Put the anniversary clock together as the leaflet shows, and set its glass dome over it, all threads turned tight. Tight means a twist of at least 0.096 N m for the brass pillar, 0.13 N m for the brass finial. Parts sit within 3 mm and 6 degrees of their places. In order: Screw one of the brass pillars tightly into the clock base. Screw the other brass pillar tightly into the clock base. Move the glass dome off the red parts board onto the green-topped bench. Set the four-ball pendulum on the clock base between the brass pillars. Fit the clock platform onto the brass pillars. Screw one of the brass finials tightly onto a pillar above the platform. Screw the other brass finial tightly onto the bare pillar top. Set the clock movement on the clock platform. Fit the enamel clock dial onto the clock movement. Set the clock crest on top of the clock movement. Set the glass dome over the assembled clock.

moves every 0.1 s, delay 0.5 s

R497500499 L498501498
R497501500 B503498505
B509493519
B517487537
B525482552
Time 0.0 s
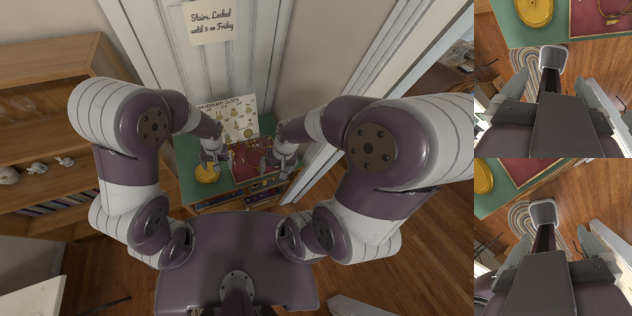C558 R536640321500600500600500504094e539533273 L478648331499600500600501504094e457539288

B530480561
B531479564
B529480560
B524483549
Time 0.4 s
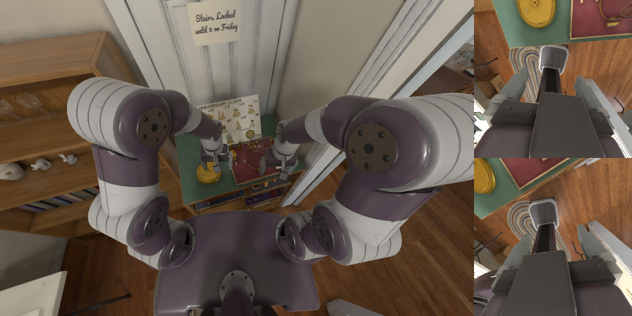C558 R536640322500600501600500504094e540533275 L479647331499600500600501504094e458539290

R495499496 B515489533
B506496515
L499498493
hold
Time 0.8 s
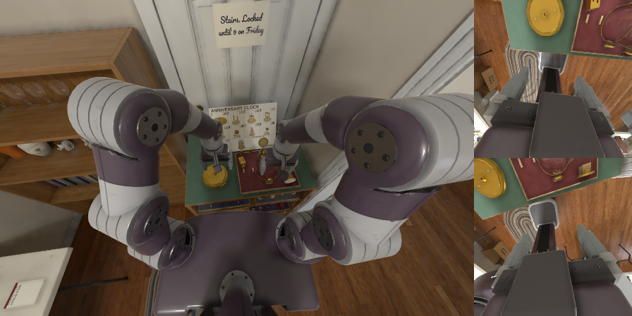C558 R535640321499600500600501504094e537533270 L478648330499600500600501504094e456539286

hold
hold
hold
hold
